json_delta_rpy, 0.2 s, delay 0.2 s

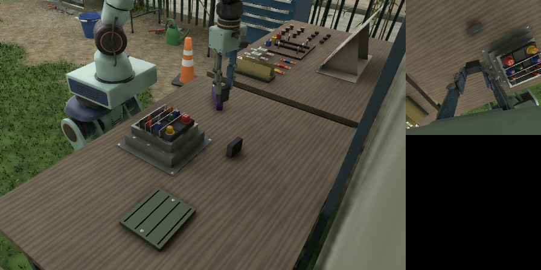R 472 29 200, 1 1 -100, -30 -96 -1, 38. Base. Camera 852 -767 660, -39 70 -60, 85 52 5

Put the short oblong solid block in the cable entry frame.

{"arm": {"position": {"x": -35.7, "y": -31.8, "z": -0.5}, "rotation": {"roll": 0.0, "pitch": 0.4, "yaw": 3.9}, "grip": 0.21}}
